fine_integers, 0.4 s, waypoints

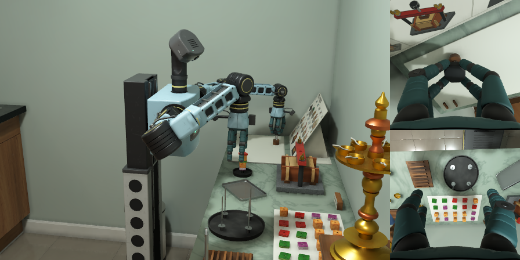R 320 -327 295, 0 0 -100, 0 100 0, 112, tips 19 -66 131, 19 66 131, -19 66 131, -19 -66 131. L 442 632 84, -1 0 -100, -38 -93 0, 15, tips 19 15 130, 19 -16 130, -19 -18 131, -19 18 130. Base. Camera 441 -1689 776, -18 94 -29, 98 19 0
31961,-32652,29473,-4,-31393,6,11170,1858,-6587,13115,1857,6571,13121,-1857,6571,13121,-1857,-6572,13120,44183,63201,8377,30826,-6035,-108,1514,1950,1498,12954,1857,-1636,12999,-1857,-1832,13058,-1857,1776,13032,0,0,0

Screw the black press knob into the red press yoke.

31941,-32637,29485,-4,-31397,-12,11170,1858,-6583,13117,1857,6567,13123,-1857,6567,13123,-1857,-6567,13123,45238,58208,15678,31368,-1438,-110,27,1854,-511,11960,1857,1666,11099,-1857,1769,10957,-1857,-1723,11032,2,1,-1
